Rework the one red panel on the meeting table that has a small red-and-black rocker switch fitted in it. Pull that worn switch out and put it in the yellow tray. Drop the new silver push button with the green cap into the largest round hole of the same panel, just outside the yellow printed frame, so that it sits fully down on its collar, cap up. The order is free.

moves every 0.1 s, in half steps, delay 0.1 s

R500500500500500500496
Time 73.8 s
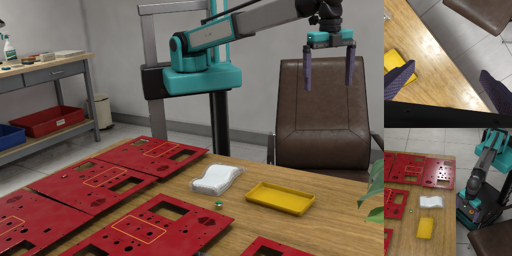C519 R603581556500600500598500518128e589516576

R482504501500498500500
R454510503500494500491
R422516504500492500500
R403520505500490500495
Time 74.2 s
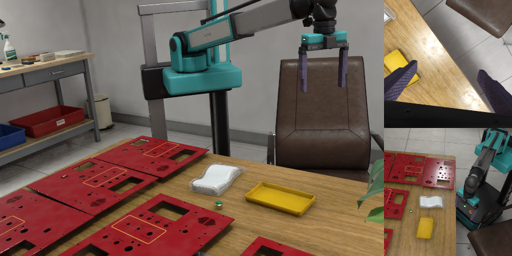C519 R596582556500600500598500521119e585517576

R392522507500490500500
R390524508500490500496
R389524506501492502500
R389524506501492502496
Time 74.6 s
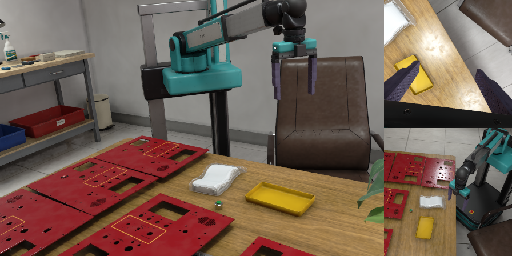C519 R571588557501600500596500528110e560523579

R389522506501490502500
R389522506500490500495
R391522505498492501500
R391522505499492503496
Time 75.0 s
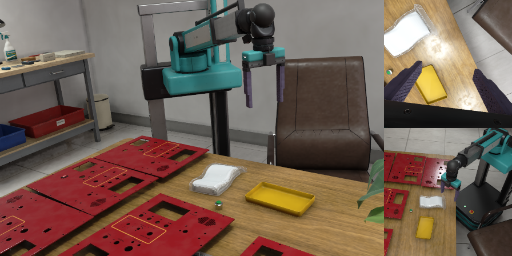C519 R547593559501600500594499535101e539527582

R389524506501490502500
R389524506501490502495
R390524508501490502500
R390522508501492502496
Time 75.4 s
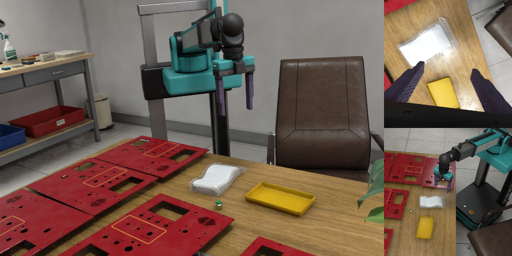C519 R524598560501600500591499542092e518532584

R389522506498492501500
R389522506498490501496
R389524506501490502500
R391524505501492502495
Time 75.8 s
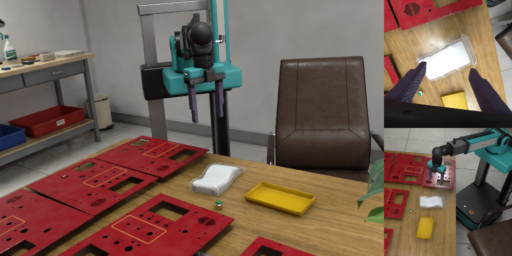C519 R500603562501600500588499548084e498536586

R391524505499492503500
R390522508499490503496
R390522508501490502500
R389524506501492502495
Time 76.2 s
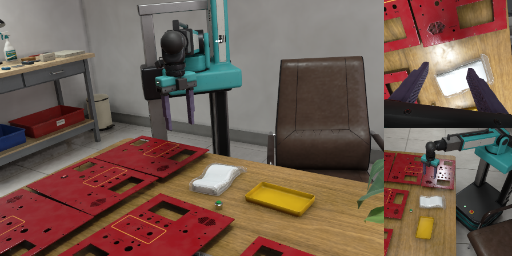C519 R476608563501600500584499554075e479540588

R389524506498492501500
R389522506498490501496
R389522506501490502500
R389524506501492502496
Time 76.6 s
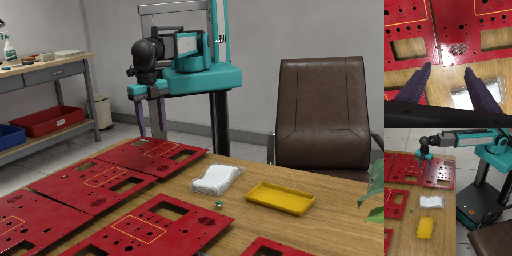C519 R456612564501600500581499559066e464544589

R391524505499492503500
R392522507499490503495
R390522508501490502500
R389522506500492500496
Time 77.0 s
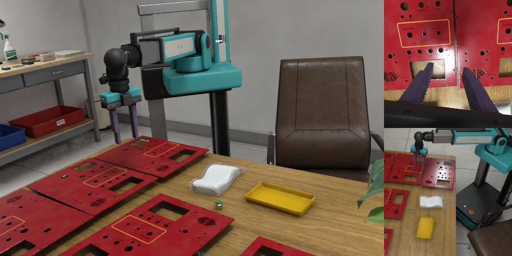C519 R432617566500600500577500564057e444548589

R389522506500492500500
R389524506499490503495
R389524506499490503500
R391524505501492502496
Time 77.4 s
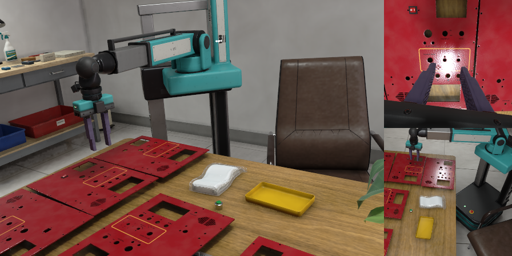C519 R409622567501600500572500569048e423552589

R391524505501492502500
R392528507499490503500
R399540507498490501500
R410554506500492500500
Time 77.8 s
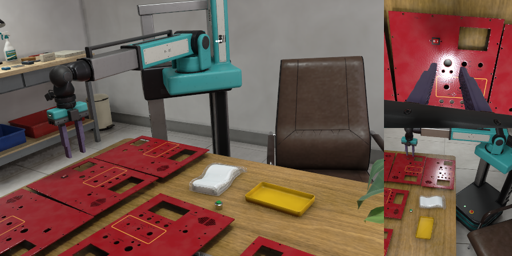C519 R385628568500600500567500574044e402557588

R433558502501492502500
R462556501499490503500
R485538501
hold
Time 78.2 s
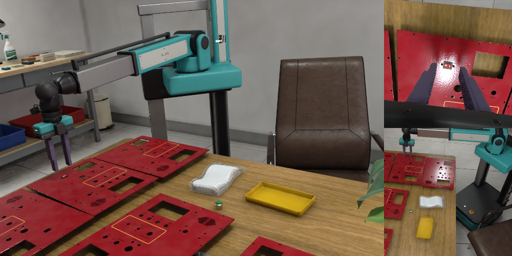C519 R373641569500600500562500579044e389569588

R500502500
hold
hold
R503516496
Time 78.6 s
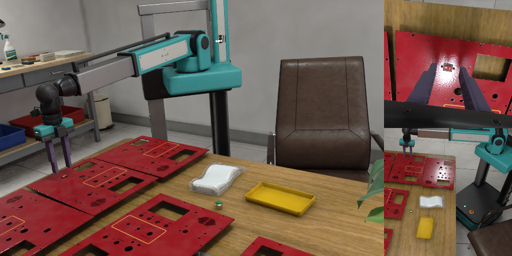C519 R373641569500600500562500578044e389569588

R504532495
R504534495
R502524499
R500512500500498500500
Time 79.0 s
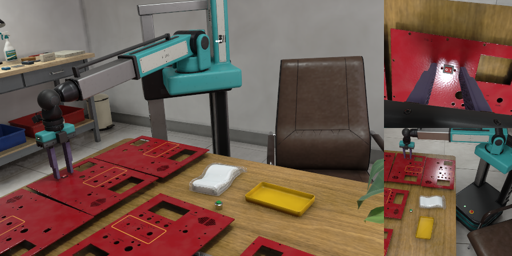C519 R374647568500600500562500578044e390573588

R500506500
R500504500500500500500
hold
R500502500500500500460
R502502499500500500460
R502502499500500500460
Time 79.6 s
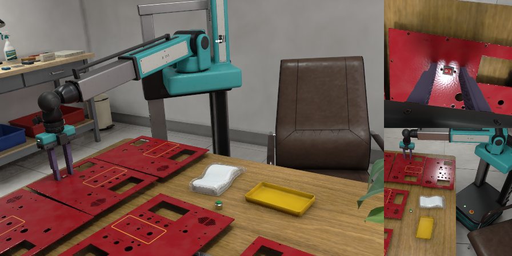C519 R374648568500600500562500579044e389575588

hold
R500502500500500500460
R500502500
hold
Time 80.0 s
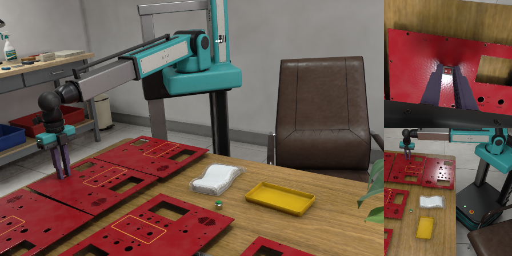C519 R374648568500600500562500579020e390575588

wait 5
R500494500
R500484500
R500472500
R502462499
R518450495
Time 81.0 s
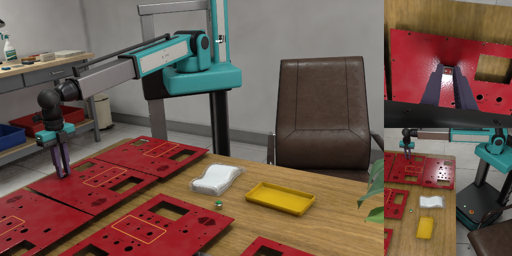C519 R374644568500600500562500579020e390570588

R537442489
R568450479
R593468470
R606484465
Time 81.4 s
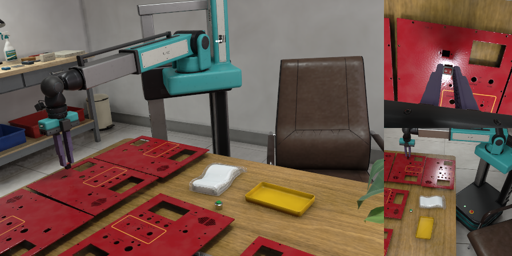C519 R384633565500600500562500579020e402562584

R611494465
R612498466
R612500466
R611500465
